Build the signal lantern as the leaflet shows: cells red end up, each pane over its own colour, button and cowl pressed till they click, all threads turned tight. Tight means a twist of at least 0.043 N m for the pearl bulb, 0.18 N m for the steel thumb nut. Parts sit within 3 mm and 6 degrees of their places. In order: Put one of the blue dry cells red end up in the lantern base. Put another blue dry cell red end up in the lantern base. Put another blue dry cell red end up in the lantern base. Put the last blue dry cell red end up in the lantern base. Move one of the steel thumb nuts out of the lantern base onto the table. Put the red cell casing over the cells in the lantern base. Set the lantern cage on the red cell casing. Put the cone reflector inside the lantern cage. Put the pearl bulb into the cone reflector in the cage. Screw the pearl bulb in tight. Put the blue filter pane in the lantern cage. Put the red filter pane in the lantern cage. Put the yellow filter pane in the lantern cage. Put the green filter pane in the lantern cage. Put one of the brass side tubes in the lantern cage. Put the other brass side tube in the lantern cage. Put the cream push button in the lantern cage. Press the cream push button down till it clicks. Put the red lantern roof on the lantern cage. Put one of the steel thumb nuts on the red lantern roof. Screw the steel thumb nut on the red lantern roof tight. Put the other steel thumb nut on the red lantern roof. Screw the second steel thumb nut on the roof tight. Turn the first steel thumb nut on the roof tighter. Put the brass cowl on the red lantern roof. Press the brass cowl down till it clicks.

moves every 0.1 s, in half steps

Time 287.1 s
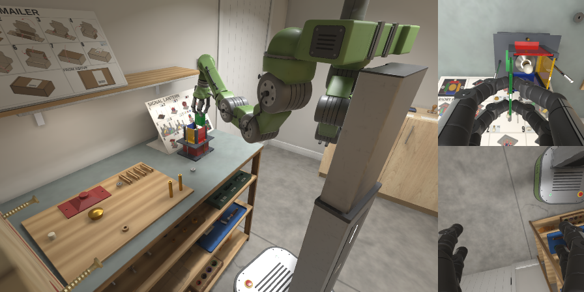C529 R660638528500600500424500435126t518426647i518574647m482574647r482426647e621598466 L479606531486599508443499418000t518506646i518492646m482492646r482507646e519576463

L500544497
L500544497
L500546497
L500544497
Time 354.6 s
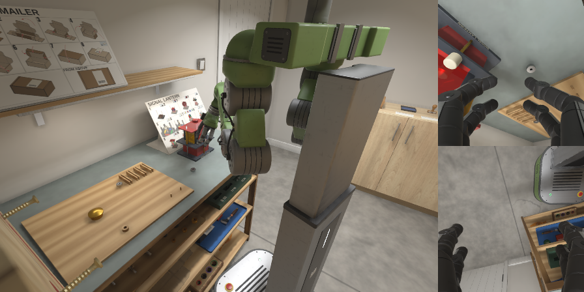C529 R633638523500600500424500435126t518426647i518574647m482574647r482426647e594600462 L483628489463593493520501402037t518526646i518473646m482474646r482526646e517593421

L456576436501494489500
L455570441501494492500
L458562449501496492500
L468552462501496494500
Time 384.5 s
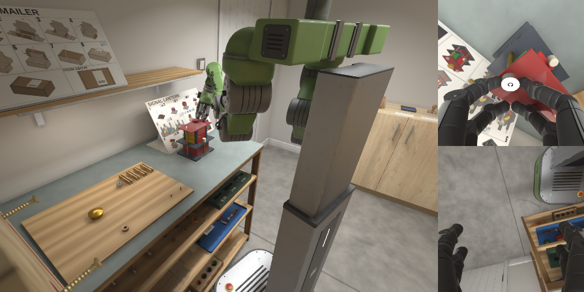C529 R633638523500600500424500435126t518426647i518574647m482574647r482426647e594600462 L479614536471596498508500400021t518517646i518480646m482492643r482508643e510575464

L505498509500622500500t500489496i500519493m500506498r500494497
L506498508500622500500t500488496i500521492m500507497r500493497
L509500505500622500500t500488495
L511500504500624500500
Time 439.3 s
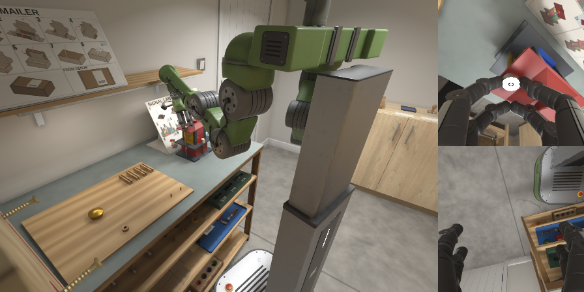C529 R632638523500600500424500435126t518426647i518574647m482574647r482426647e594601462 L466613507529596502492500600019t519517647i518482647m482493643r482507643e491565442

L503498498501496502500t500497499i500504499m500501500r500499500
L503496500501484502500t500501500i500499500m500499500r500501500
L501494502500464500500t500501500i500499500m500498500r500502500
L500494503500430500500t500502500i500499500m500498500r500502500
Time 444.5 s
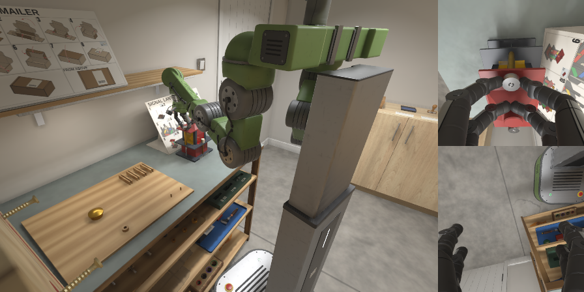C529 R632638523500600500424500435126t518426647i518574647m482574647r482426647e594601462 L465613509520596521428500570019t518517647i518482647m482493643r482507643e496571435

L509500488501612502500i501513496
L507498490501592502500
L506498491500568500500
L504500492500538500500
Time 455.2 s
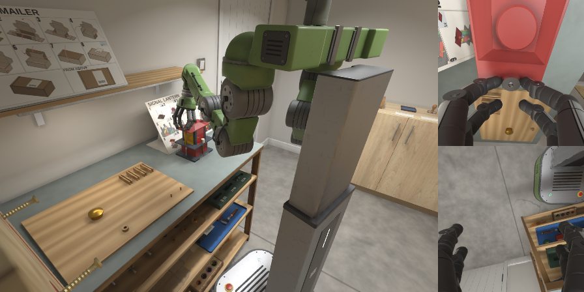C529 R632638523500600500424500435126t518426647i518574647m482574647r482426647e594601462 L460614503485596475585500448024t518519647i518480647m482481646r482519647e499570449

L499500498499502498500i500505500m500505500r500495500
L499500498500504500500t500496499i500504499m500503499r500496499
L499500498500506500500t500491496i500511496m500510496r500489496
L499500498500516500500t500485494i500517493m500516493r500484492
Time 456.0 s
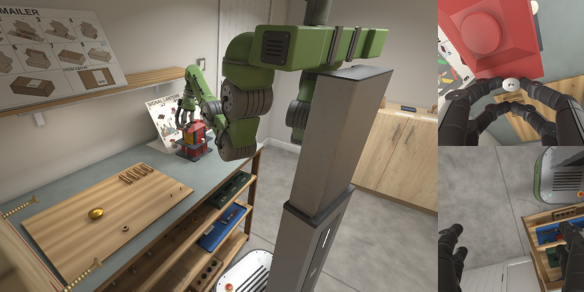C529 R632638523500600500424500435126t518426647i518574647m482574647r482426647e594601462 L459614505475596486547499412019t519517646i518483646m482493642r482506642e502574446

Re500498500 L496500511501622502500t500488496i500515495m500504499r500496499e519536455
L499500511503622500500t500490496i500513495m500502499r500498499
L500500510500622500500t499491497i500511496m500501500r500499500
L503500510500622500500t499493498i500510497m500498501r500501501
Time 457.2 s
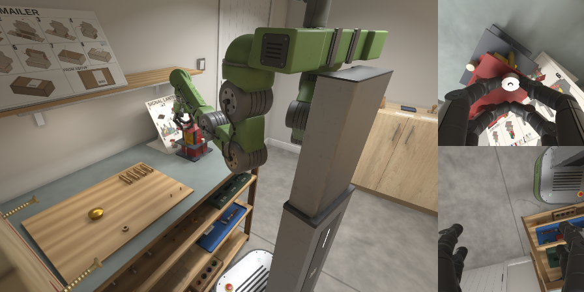C529 R632638523500600500424500435126t518426647i518574647m482574647r482426647e594601462 L462614510500596529400500501019t519516646i518482646m482493642r482505642e501580431

Lt499488496i502520492m500507497r500493497
Li502520492
Lt500494498i501510497m500504499r500497499
Lt500500499i500500501m500499500r500501500e498506501
L500498497500492500500t500501500i500499500
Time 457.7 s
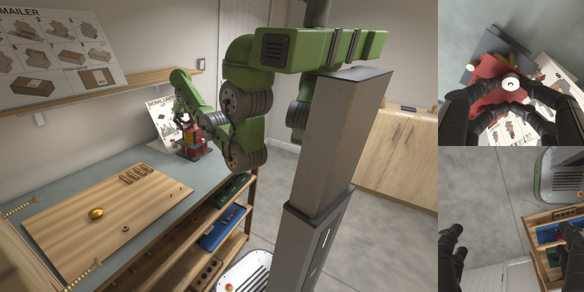C529 R632638523500600500424500435126t518426647i518574647m482574647r482426647e594601462 L462614510500596529400500500020t519517646i518481647m482493643r482506643e501580431

L499496496500478500500t500502500i500498500m500498500r500502500
L496494495500452500500t500502500i500498499m500498500r500502500
L494494495500422500500t500502499i500498499m500497500r500503500
L492496493500402500500t500504500i500496500m500491502r500511502
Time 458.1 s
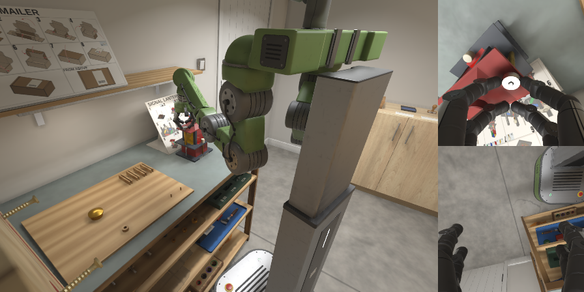C529 R632638523500600500424500435126t518426647i518574647m482574647r482426647e594601462 L461613510491596527405500469025t519520646i518479646m482490643r482508643e502582431

L492498493500394500500t499504500m500489503r500512503
L493498490500392500500t499502501i500498501m500490503r500512503
L493498490500394500500m500493502
L494500489500394500500m500496501r500505501
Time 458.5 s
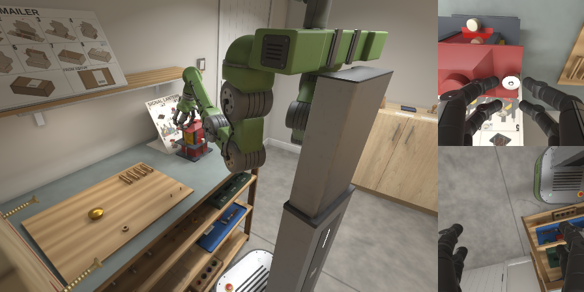C529 R632638523500600500424500435126t518426647i518574647m482574647r482426647e594601462 L459613508475596514452500412032t518523647i518476647m482480646r482521646e504584435

L497500487500394500500i500501500m500497501
Re500498500 L500498487500394500500e491492544
L503498488500394500500t500501500e489472541
L503498488500394500500
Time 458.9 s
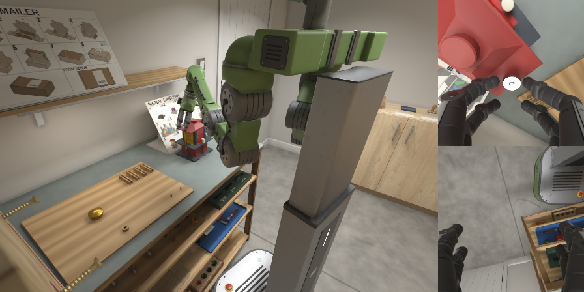C529 R632638523500600500424500435126t518426647i518574647m482574647r482426647e594600461 L458613506473596493526500403031t518523647i518476647m482477647r482523646e503581443

L505498486498394501500
L506504488500406500500
L506504491501426502500
L504504492500452500500
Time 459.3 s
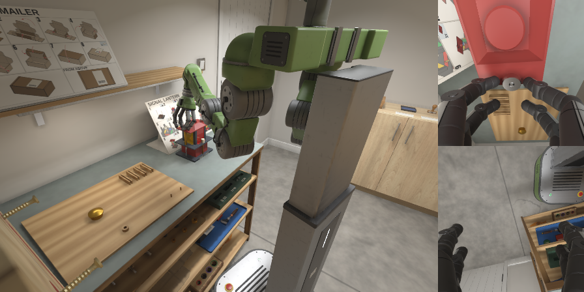C529 R632638524500600500424500435126t518426647i518574647m482574647r482426647e594600461 L460614503482596477580500440031t518524647i518477647m482477647r482523646e500572449

L504502495500478500500
hold
Li500499500
hold
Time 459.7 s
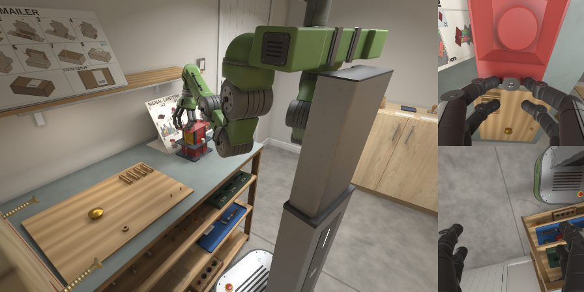C529 R632638523500600500424500435126t518426647i518574647m482574647r482426647e594600461 L460614503485596475586500448031t518524647i518477646m482477647r482523646e499570449

L499500496t500495500i500505500m500505500r500496501
L498500494
Lt500495500m500505500r500496500
L499502496500502500500t500495500i500505500m500505500r500494500
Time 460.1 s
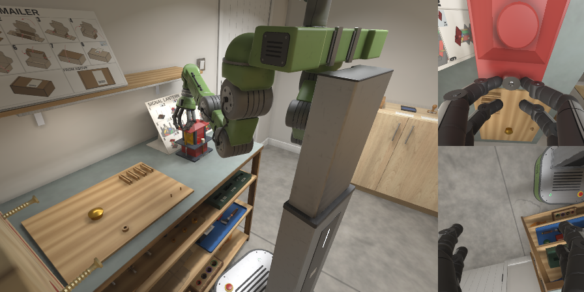C529 R632638523500600500424500435126t518426647i518574647m482574647r482426647e594600461 L460614503485596475585500448023t518519647i518480647m482482647r482520647e499570449

Lt500499500i500500501m500505500r500494500
L499502496499502498500i500499500m500505500
L498502497499504498500m500505500r500494500
Lm500505500r500494500
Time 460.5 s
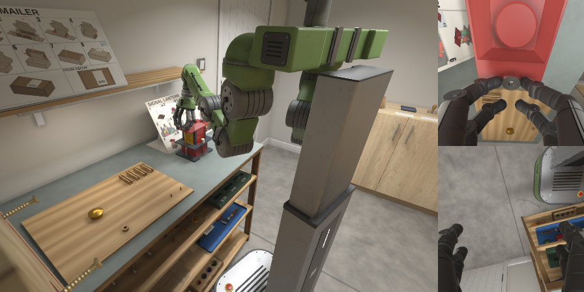C529 R632638523500600500424500435126t518426647i518574647m482574647r482426647e594600461 L460614503485596475584499446023t518519647i518480646m482487647r482513647e499570449

Lm500505500r500494500
Lm500505500r500494500
L500502497500502500500m500505500r500494500
Lm500505500
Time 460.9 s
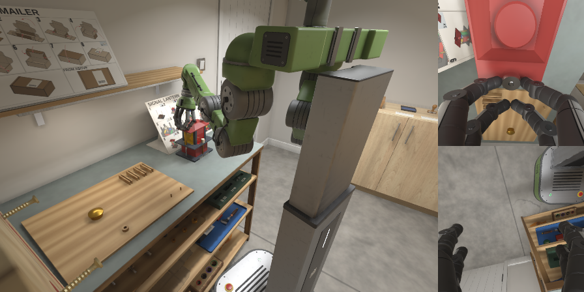C529 R632638523500600500424500435126t518426647i518574647m482574647r482426647e594600461 L460614503485596476584499446023t518519647i518480646m482492647r482507647e499570449

L500502497500504500500t500490497i500513496m500512494r500488494
L499502498500506500500t500481492i500526489m500524486r500476485
Lt500475488i500535482m500532478r500467477
Lr500469478
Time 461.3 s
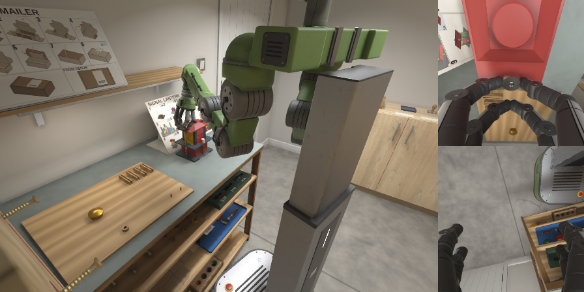C529 R632638523500600500424500435126t518426647i518574647m482574647r482426647e594600461 L460614503484596476582499443018t518517646i518483646m482495646r482504646e499571449

L500500497t500475488m500531479r500468479
Lr500469478
hold
L500500497500502500500
L499500498500506500500t501478490i500530485m500528482r500472482
L499500498500516500500t501485494i500521491m500520489r500480489
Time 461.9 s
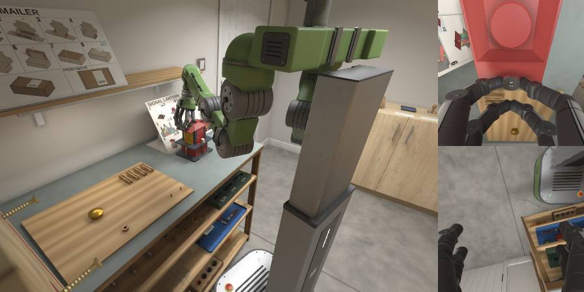C529 R632638523500600500424500435126t518426647i518574647m482574647r482426647e594600461 L460614503484596476581499441018t518517646i518483646m482495646r482504646e499571449

L497500500501530502500t500487496i500517494m500516492r500484492
L495500504501556502500t500485494i500521491m500519489r500480489
L494500505500590500500t499482492i500524489m500523487r500477486e518526471
L493500508500600500500t499480491i500528487m500526485r500474484e518524464
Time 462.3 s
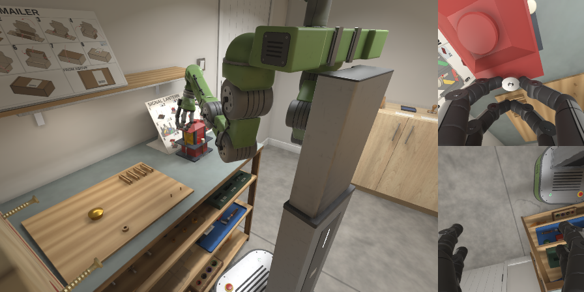C529 R632638523500600500424500435126t518426647i518574647m482574647r482426647e594600461 L459614504475596487545499411018t519516646i518482646m482495646r482505646e502575445

L495500506501586502500t499478490i500531484m500529482r500471481
L497500502501556502500t499476488i500534482m500531479r500468478
L498500501500528500500i500535481
hold
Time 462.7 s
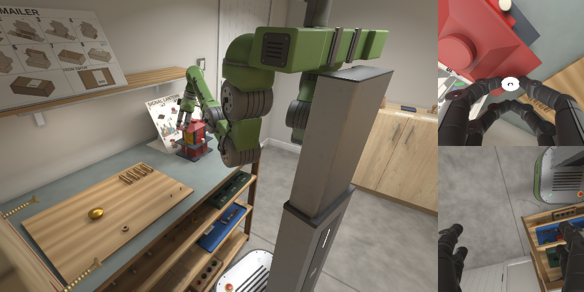C529 R632638523500600500424500435126t518426647i518574647m482574647r482426647e594600461 L458614506472596496514500401018t520516646i518482646m482495645r482505646e504578440

L499500498i501535481
hold
L499500498501512502500
L498500501501528502500i501535481e502518493
L500500503500538500500i502535481
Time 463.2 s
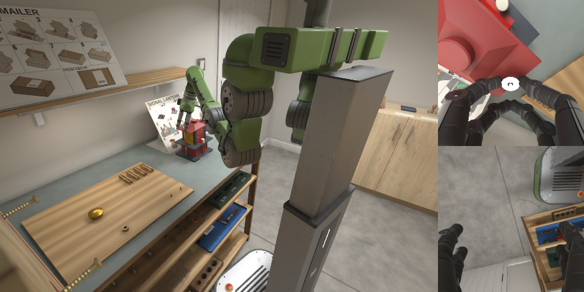C529 R632638523500600500424500435126t518426647i518574647m482574647r482426647e594600461 L458614506471596498506500400018t521516646i518482646m482495645r482505646e504579440

L498500501500534500500i502535481
L496500501500522503500t497477489i502535481
L493500500500510503500i502534481
L492500499i502533482
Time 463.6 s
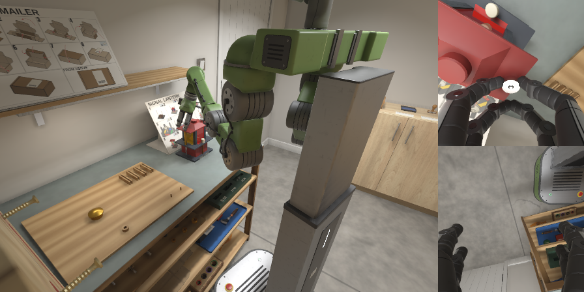C529 R633638523500600500424500435126t518426647i518574647m482574647r482426647e594600461 L459614507472596502490499401016t519516646i518483646m482495645r482505646e504581438

Li502533482
Li503533482
L496500498500500500500i503533482
Li503533482
Li503533482
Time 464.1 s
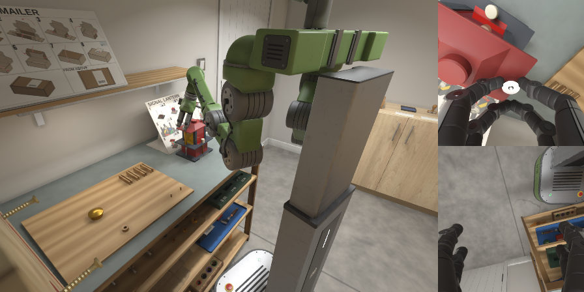C529 R632638523500600500424500435126t518426647i518574647m482574647r482426647e594600461 L459614507472596502489499401016t519515646i518484646m482495645r482505646e504580438

Lt499477489i503533482
Lt499486494i502521491m500520489r500480489
Lt500498499i500504499m500504498r500496498
Lt500501500i500499500m500499500r500501500
Lt500501500i500499500m500498500r500502500
Lt500501500i500498500m500497500r500503500
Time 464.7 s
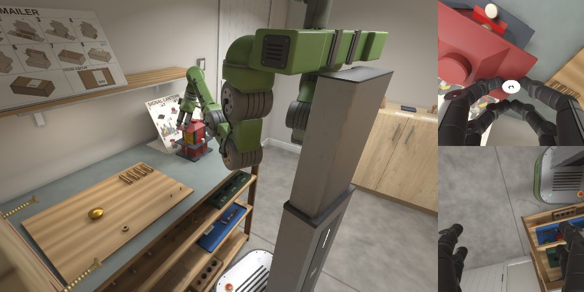C529 R632638523500600500424500435126t518426647i518574647m482574647r482426647e594601462 L459614507472596502489499401021t519518646i518482646m482492646r482507646e504580438

Lt500502500i500498500
Lt499507500i500492500m500489500r500510500
Lt499509500i500490500m500485500r500515500
Li500489501r500514500
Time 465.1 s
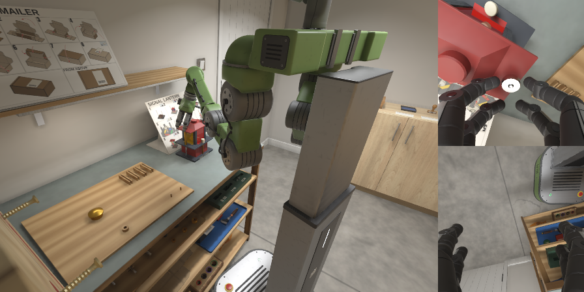C529 R632638523500600500424500435126t518426647i518574647m482574647r482426647e594601462 L458614507472596502489499401034t518526646i518476645m482482646r482517646e504580438

Lt500501500i500491501
Lt500497500i500493501
Lt500496500i500494501
hold
Li500494502m500500501
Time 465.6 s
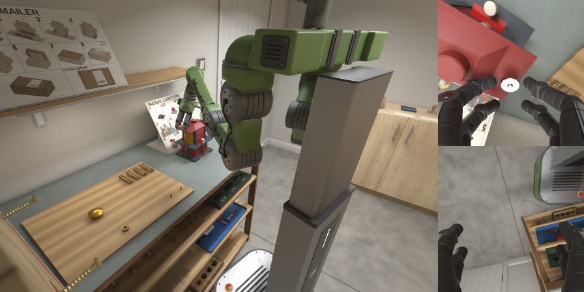C529 R632638523500600500424500435126t518426647i518574647m482574647r482426647e594600461 L458614506472596502489499401035t518523646i518472646m482476646r482524646e504580438

hold
L500498500t500501500i500500501m500499500r500501500
L497488500i500502501m500499500
L497478502501496502500i500503501
L503470510502486499500i500503500
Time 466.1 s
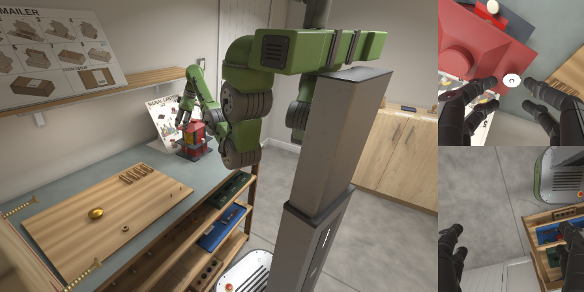C529 R632638523500600500424500435126t518426647i518574647m482574647r482426647e594601461 L458611507471596502491500400035t518524646i518474647m482476647r482524646e504579439

L515468526500472497500
L525470546499452496500
L533474563501438494500
L542480571502432493500
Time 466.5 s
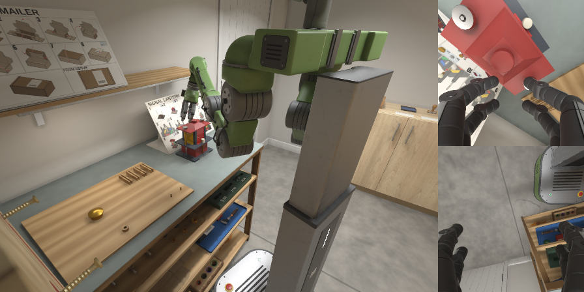C529 R632638523500600500424500435126t518426647i518574647m482574647r482426647e594601461 L464606517476597492527499404033t518524646i518475647m482476647r482525646e503571451

L546490570504428495500
L548504566505428496500
L547512555503430500500
L545514536498438504500
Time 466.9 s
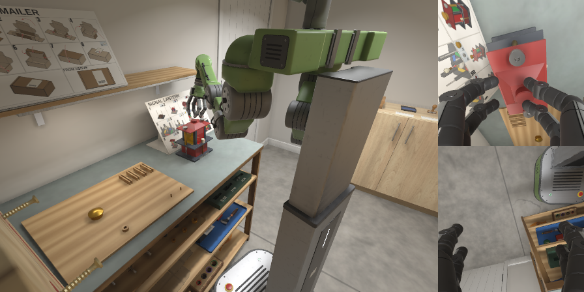C529 R632638524500600500424500434126t518426647i518574647m482574647r482426647e594601461 L474607530483597482570499429033t518524646i518475647m482476647r482525646e503564467

L539510518495448506500
L530508502495464506500
L518504494496478505500
L508502491
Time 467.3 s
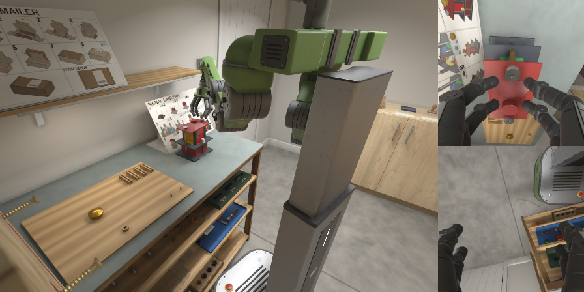C529 R632638523500600500424500435126t518426647i518574647m482574647r482426647e594600461 L479608531484596475585500447033t518524646i518475647m482476647r482525646e505562472

hold
hold
hold
L500512497502500499500
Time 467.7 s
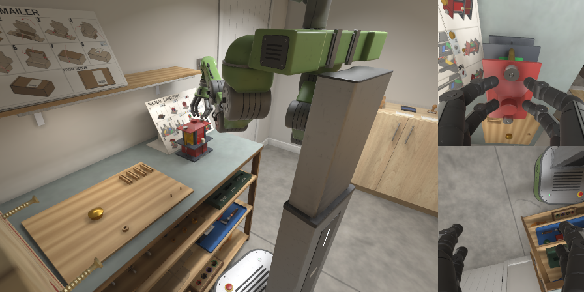C529 R632638523500600500424500435126t518426647i518574647m482574647r482426647e594600461 L479608531484596475585500447033t518524646i518475647m482476647r482525646e505562472

L500524497
L501528494
L499520496
L499510496
